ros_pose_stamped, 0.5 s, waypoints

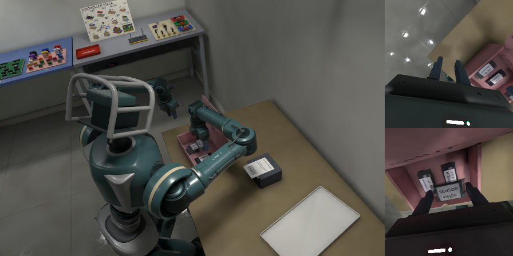R 412 28 121, 0 0 -100, -37 -93 0, 78. L 453 282 134, 15 2 -99, 11 -99 -1, 30. Base. Camera -228 -723 1113, 46 58 -67, 70 -70 -12
right_pose: {position: {x: 0.4119, y: 0.0278, z: 0.1206}, orientation: {x: 0.982, y: -0.189, z: 0.001, w: 0.000}}
right_gripper: {position: 0.0782}
left_pose: {position: {x: 0.4532, y: 0.2823, z: 0.1338}, orientation: {x: -0.995, y: -0.055, z: -0.077, w: 0.008}}
left_gripper: {position: 0.0299}
base: {forward: 0.0000, left: 0.0000, turn_left: 0.000}

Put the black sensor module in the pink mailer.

right_pose: {position: {x: 0.4395, y: 0.0965, z: 0.0611}, orientation: {x: 0.982, y: -0.187, z: 0.004, w: -0.003}}
right_gripper: {position: 0.0733}
left_pose: {position: {x: 0.4534, y: 0.2823, z: 0.1347}, orientation: {x: -0.995, y: -0.055, z: -0.078, w: 0.007}}
base: {forward: 0.0000, left: 0.0002, turn_left: 0.000}
